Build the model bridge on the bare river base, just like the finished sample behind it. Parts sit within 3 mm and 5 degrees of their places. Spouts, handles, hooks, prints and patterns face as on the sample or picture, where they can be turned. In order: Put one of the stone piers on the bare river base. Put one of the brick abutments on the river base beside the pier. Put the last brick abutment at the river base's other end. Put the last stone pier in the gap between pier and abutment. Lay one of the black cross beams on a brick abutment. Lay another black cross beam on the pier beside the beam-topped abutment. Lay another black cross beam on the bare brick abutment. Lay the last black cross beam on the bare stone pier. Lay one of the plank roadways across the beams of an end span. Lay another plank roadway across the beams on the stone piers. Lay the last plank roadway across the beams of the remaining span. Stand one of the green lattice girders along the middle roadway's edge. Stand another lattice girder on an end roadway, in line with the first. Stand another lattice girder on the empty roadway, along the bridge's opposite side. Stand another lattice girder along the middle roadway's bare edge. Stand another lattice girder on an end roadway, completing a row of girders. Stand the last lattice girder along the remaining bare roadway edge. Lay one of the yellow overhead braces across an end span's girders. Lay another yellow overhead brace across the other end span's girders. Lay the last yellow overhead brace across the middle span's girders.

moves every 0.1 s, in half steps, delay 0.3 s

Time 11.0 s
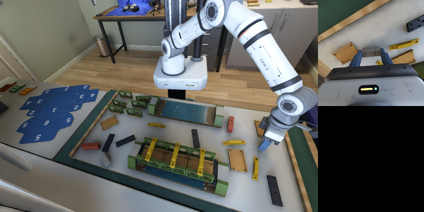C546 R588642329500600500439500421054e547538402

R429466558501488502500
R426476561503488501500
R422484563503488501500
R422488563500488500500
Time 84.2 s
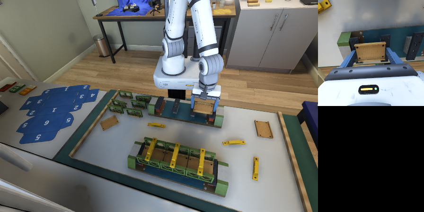C546 R538636374500600500405500530090e521508434

R555466477
R579480467500498500500
R592496460
R597508458500498500500
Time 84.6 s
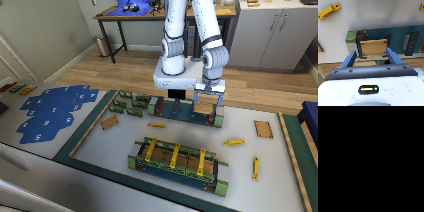C546 R542629372500600500405500530090e521507437

R602516458500496500500
R600522459
R599524457501498497500
R597528458501498497500
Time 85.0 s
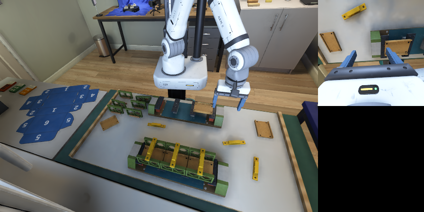C546 R565629362499600500404499528090e532513428

R598532459499496498500
R589536463
R575538467
R553536476
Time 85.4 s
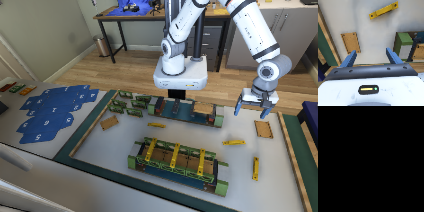C546 R584635355499600501404499527090e542520419

R530530488
R511520495499498498500
hold
R500502500500500500500
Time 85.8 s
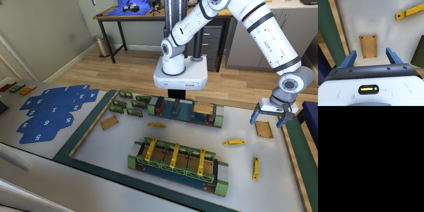C546 R599643348499600500403499526090e553533411

hold
hold
hold
R498512501500500500482
